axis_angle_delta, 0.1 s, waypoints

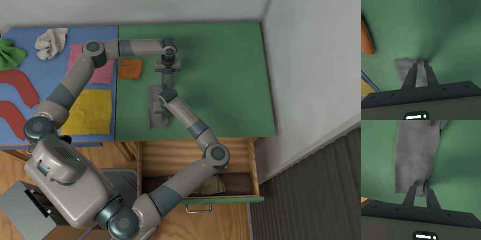R 542 51 842, -6 5 -100, 76 -65 -7, 27. L 668 179 847, -28 -17 -95, 75 -65 -10, 25. Base. Camera 191 -387 2357, 24 23 -94, 71 -71 1

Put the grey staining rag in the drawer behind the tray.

right position: 0.6 -0.4 0.0; rotation: -0.67 -0.74 0.00 2.8; gripper: 3.3
left position: 0.5 -0.4 0.1; rotation: -0.77 0.63 -0.06 0.3; gripper: 3.0
base: 0.0 0.0 0.0
